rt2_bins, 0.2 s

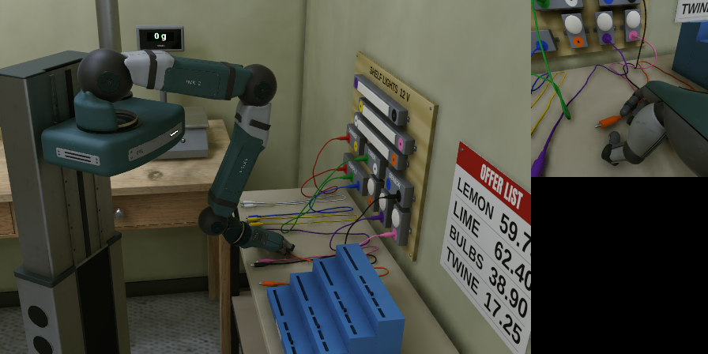R 329 325 1, -3 71 -71, 100 4 0, 20, tips 17 22 106, 17 70 108, 6 43 74. Base. Camera 879 -1002 854, -37 84 -41, 91 41 2

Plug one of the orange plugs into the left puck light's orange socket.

0 128 128 128 128 128 128 203 128 128 128 128 128 128 128 128 128 128 128 128
